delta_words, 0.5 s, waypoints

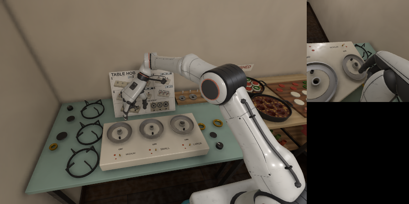R -100 610 596, -1 100 1, -75 0 -66, 75, tips 22 2 177, 22 134 178, 9 62 105, -14 57 94, -30 56 84. Base. Camera 762, 0 67 74, 100 0 0

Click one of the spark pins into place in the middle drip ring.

R right 75 up 11 away 23 tipaway 3 cw 6 tipleft 2 close 29t499520500i500479500m500500499r500500500l500500499 B500500500
